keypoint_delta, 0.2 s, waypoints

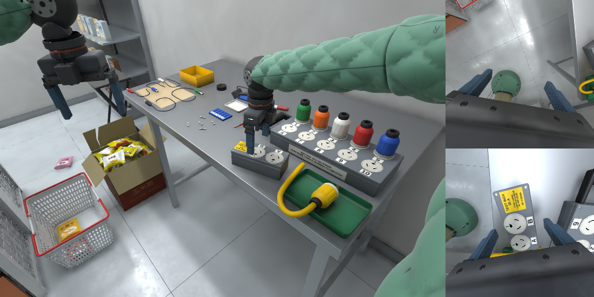R 83 435 605, 0 100 0, 52 0 85, 96. L -300 240 480, 0 100 0, 100 0 8, 110. Camera 1382, -4 60 80, 100 6 0

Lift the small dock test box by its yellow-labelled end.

R500505500500499500500499500 L499500500501500500501500500
